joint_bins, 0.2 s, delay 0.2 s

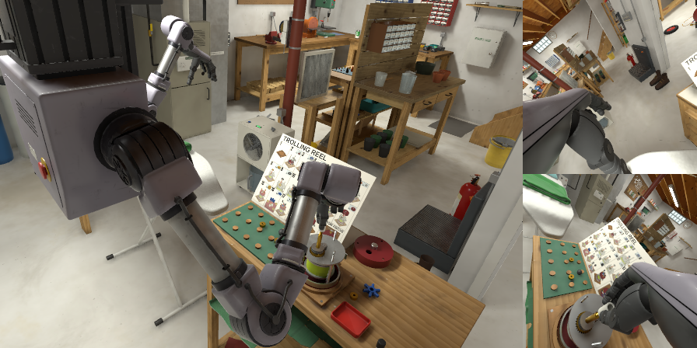R joints 10 40 126 58 -88 -12, 466 -319 227, 3 -1 -100, 76 65 1, 10, tips 15 33 124, 21 57 125, 5 60 125, -12 43 56, -28 40 51. L joints 53 27 97 28 -112 3, 592 425 415, 0 0 -100, -100 0 0, 96, tips 15 12 123, 26 -105 124, 5 -106 125, -16 -106 122, -40 -102 103. Torso joints 804. Base. Camera -194 -717 805, 62 60 -51, 73 -68 7

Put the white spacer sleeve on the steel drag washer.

124 122 124 122 131 121 0 128 128 128 128 128 128 128 128 128 128 128 128 128 128 128 128 128 128 128 128 128 255 128 128 128 128 128 128 128 128 128 128 128 128 128 128 128 128 128 128 128
